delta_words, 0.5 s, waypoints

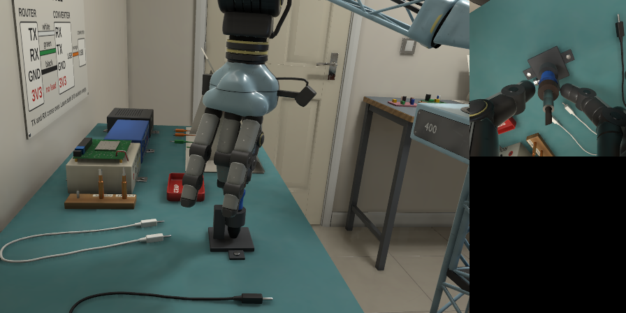R 19 222 573, 0 100 0, -37 0 -93, 33, tips 0 -29 176, 30 104 172, 0 27 178, -30 104 172. Camera 1186, 2 31 95, 100 -6 0

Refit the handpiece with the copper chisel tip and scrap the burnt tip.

R right 0 cw 25 open 3t500498500i500520486m500501500r500520486
